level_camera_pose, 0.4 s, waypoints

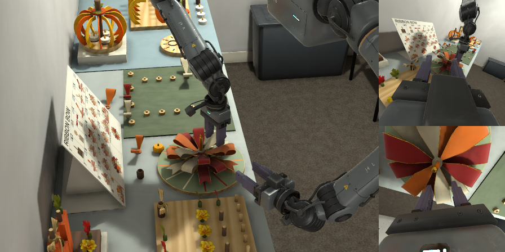R 62 1171 1494, -1 100 -1, -58 0 81, 46. L 137 1034 1169, -62 1 78, 78 1 62, 49. Base. Camera 1255, -1 60 80, 100 2 0
R515793623499600499442500581046 L534758542438501578578501562049 B500500500

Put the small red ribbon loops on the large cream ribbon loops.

R513784633499600500448500585046
